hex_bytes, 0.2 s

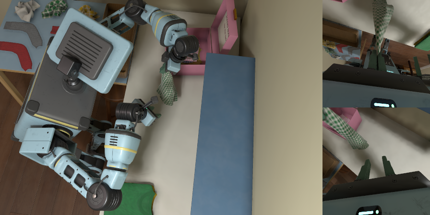R -37 1288 608, 45 81 38, 65 0 -76, 34. L -3 1244 788, -44 90 4, -6 1 -100, 2. Base. Camera 2399, -1 90 44, 100 1 0

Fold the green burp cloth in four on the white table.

7EB7DC8557C38B381BB048138207F774F7FC6A0FFF800800800
